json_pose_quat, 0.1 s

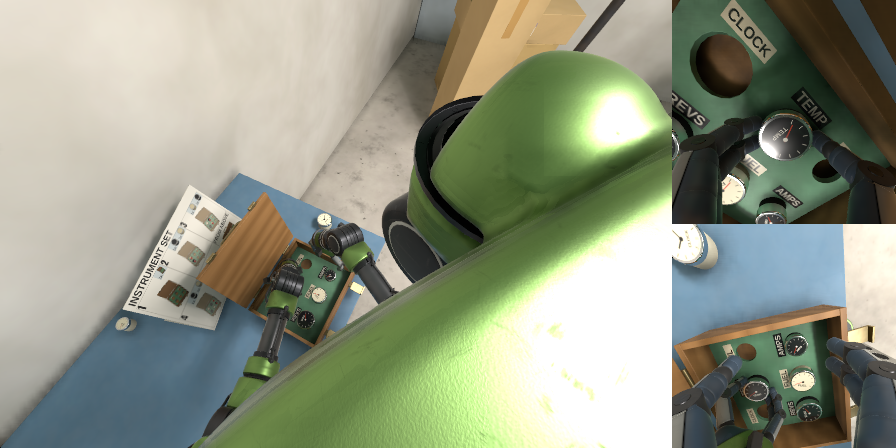R 331 -246 148, -3 -1 -100, -98 -21 3, 92, tips 0 -56 146, 12 54 147, -12 54 147. L 371 -113 53, 0 0 -100, 88 -48 0, 51, tips 0 37 145, 12 -32 146, -12 -31 146. Base. Head -43 62. Camera 77 -45 1003, 34 -32 -88, -69 -73 0
{"right": {"position": [0.331, -0.246, 0.148], "rotation": [0.014, 0.779, -0.627, -0.008], "gripper": 0.092, "thumb": [0.000, -0.056, 0.146], "index": [0.012, 0.054, 0.147], "middle": [-0.012, 0.054, 0.147]}, "left": {"position": [0.371, -0.113, 0.053], "rotation": [0.000, 0.860, 0.511, -0.001], "gripper": 0.051, "thumb": [0.000, 0.037, 0.145], "index": [0.012, -0.032, 0.146], "middle": [-0.012, -0.031, 0.146]}, "base": [0.000, 0.000, 0.000], "head": [-0.755, 1.084]}

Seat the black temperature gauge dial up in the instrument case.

{"right": {"position": [0.380, -0.285, 0.153], "rotation": [0.040, 0.823, -0.567, -0.021], "gripper": 0.096, "thumb": [0.000, -0.057, 0.146], "index": [0.012, 0.056, 0.147], "middle": [-0.012, 0.055, 0.147]}, "left": {"position": [0.371, -0.113, 0.052], "gripper": 0.058, "thumb": [0.000, 0.042, 0.145], "index": [0.012, -0.039, 0.146], "middle": [-0.012, -0.038, 0.146]}}
